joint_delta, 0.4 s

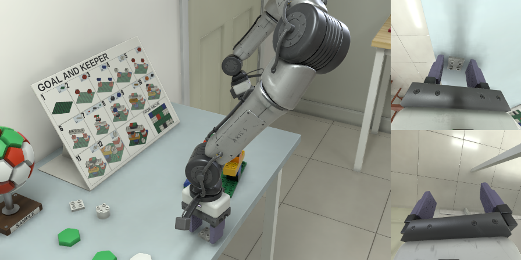R joints -47 1 3 86 25 -66 1, -101 -195 684, -37 36 -85, 37 90 22, 94. L joints -1 68 -57 87 57 -36 65, 225 518 772, -1 0 -100, 64 -77 0, 48. Torso joints 523. Base. Camera 393 1302 1492, -16 -85 -50, -98 19 -1

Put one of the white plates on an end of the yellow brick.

L503487499481501503489460 B500500500
